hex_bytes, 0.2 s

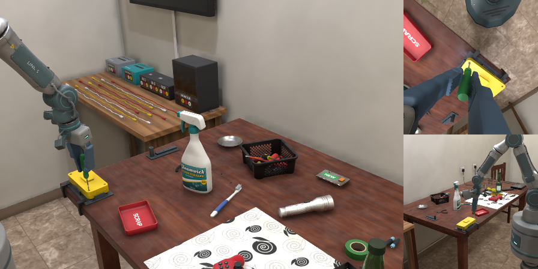R -409 655 1207, 7 99 10, -85 1 52, 17. Base. Camera 780, -2 42 91, 100 5 0

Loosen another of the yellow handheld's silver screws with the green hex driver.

8277FE7FB7647F830AFE9800800800
